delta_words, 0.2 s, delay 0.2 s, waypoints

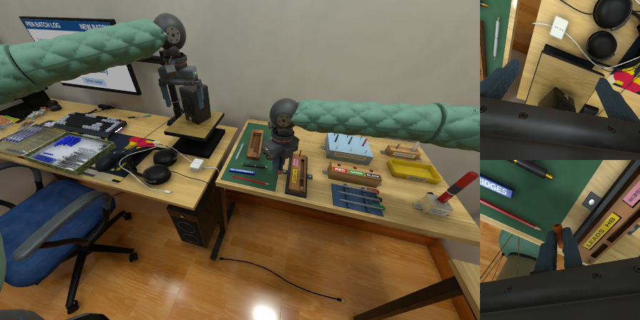R 136 460 467, 3 100 -5, 89 0 46, 11. L -196 285 617, 0 100 0, -99 0 13, 110. Camera 521, 0 67 74, 100 0 0

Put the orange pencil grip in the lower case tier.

R right 56 up 5 near 21 tipnear 4 cw 31 tipright 1 close 1 L left 1 away 1 tipaway 0
